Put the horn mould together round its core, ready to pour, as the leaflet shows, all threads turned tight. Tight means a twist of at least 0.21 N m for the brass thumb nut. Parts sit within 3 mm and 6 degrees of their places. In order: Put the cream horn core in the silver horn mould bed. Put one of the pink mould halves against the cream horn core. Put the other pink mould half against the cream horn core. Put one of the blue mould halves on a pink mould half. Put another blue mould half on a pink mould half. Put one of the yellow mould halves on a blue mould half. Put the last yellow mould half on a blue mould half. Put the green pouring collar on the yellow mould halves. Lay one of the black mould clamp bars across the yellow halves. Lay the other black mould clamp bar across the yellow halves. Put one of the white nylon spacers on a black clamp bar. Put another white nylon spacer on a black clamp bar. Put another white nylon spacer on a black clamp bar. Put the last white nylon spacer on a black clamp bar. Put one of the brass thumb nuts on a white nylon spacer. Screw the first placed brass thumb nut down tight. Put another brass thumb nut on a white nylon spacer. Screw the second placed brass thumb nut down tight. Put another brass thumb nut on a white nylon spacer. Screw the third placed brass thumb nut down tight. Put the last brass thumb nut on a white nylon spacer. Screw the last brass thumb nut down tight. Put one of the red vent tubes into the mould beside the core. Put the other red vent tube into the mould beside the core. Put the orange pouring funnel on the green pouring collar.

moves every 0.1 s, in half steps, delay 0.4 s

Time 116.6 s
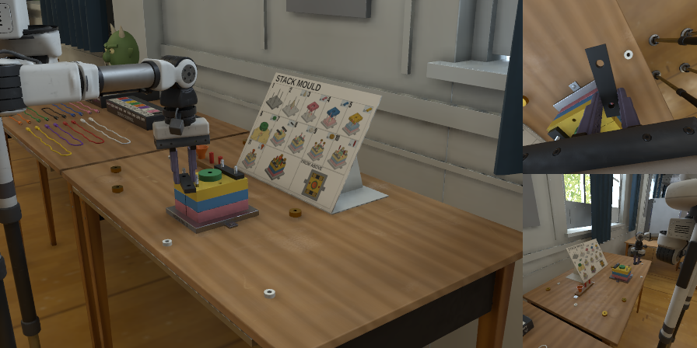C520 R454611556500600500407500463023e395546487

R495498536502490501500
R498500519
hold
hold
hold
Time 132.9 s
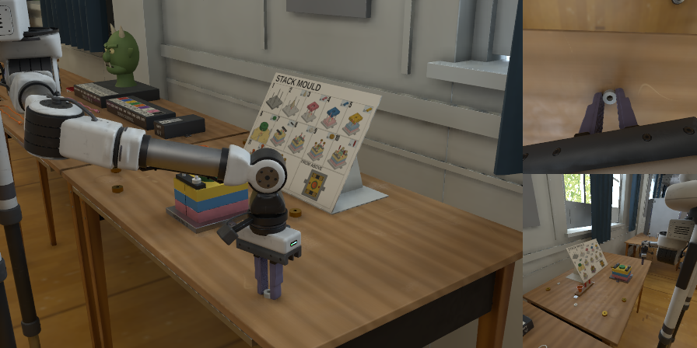C520 R501643486500600499423500564019e412566492

R500488500
R499474504500498500500
R494458528500492500500e485482493
R489448557500486500500e486478492
R485450582500478500500
R484456593502472501500
R484462599502470501500
R483464601502466501500
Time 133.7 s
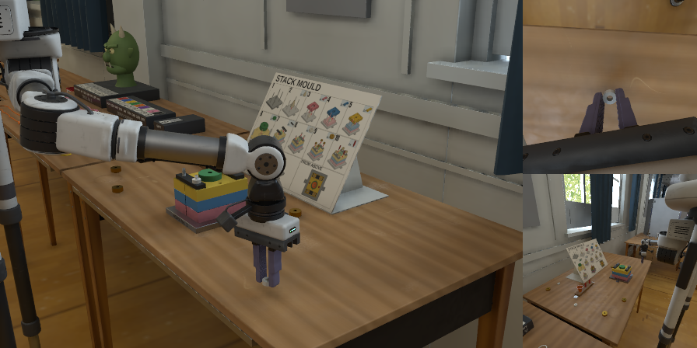C520 R500636492500600499420501560019e410563490

R481468599502464501500
R481468599502462501500
R482468602502460501500
R482470602500460500500
R483470601500462500500
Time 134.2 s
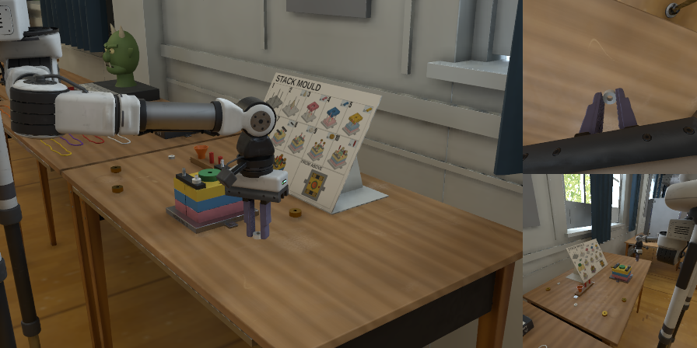C520 R494625517500600499406500535019e409556490

R483468601502462501500
R480468601502462501500
R482470602502464501500
R482472602500468500500e545492527
R481474599500470500500
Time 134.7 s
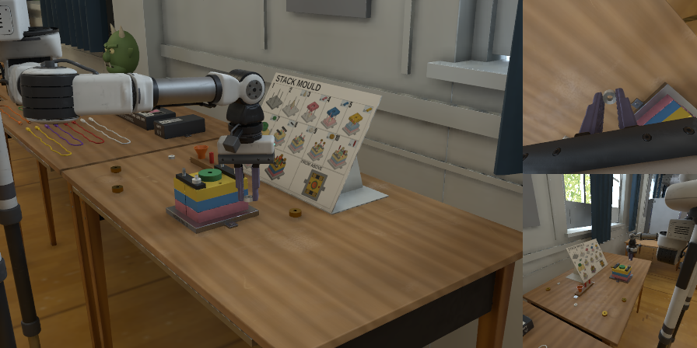C520 R489617544500600500400500499019e415551493

R483480591502476501500
R487486576502482501500
R490496555502488501500
R493504535500494500500
R498506516
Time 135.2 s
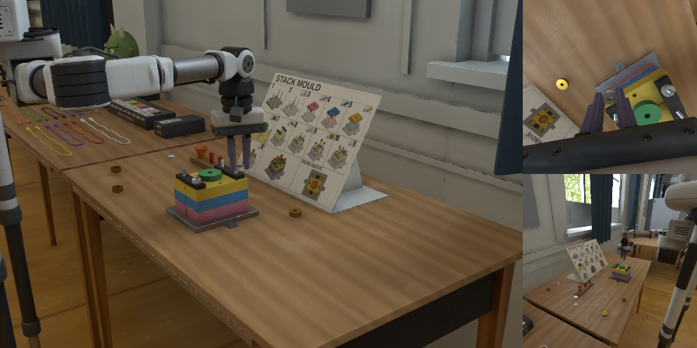C520 R484610570500600500404500471019e426548500

hold
R500500500
hold
hold
R498506506
